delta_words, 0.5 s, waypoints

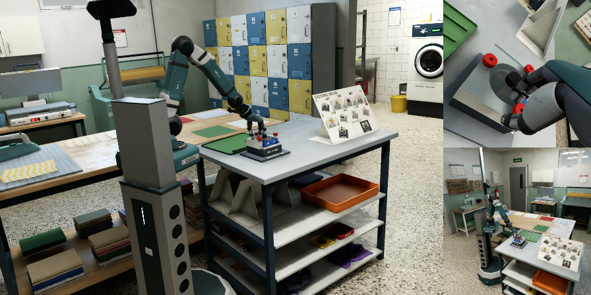R 136 507 1806, 0 100 0, 89 -1 46, 24, tips 15 28 124, 24 66 126, 7 69 127. Base. Camera 624, -2 29 96, 100 8 0

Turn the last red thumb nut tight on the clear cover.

R right 33 down 2 near 22 cw 4 close 3t500500500i499497499m499496499 B500500500
